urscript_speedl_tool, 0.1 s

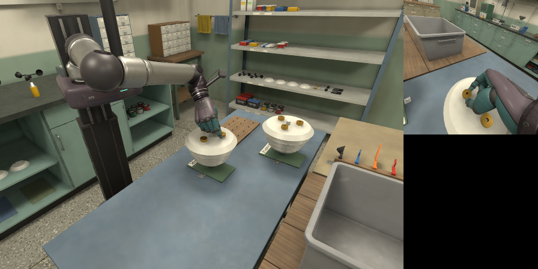R 55 414 700, 42 90 -6, -7 -4 -100, 7, tips 12 33 123, 15 65 125, 7 44 65, -10 42 58, -21 41 52. Base. Camera 577, -1 51 86, 100 3 0

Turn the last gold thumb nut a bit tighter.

speedl(in_tool([0.003, 0.000, 0.005, 0.00, 0.00, 0.00]), a=5)
rq_move(224)
set_thumb([-0.002, -0.027, -0.001])
set_index([0.001, 0.031, -0.006])
set_middle([0.000, 0.000, 0.000])
set_ring([0.000, 0.000, 0.000])
set_little([0.000, 0.000, 0.000])
set_base([0.000, 0.000, 0.00])
